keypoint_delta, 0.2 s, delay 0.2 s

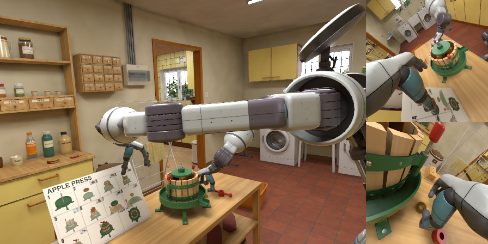R 103 584 1284, -2 100 3, -66 -4 75, 27, tips 25 25 133, 25 91 135, 8 54 93. L -250 361 1088, 0 100 1, -65 1 -76, 119, tips 21 14 152, 34 -130 153, 9 -130 154. Camera 628, -1 14 99, 100 5 0

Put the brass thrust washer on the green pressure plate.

R498541501497500499497500499t500500500i500500500m500500500 L500501500t500500500i500500500m500500500
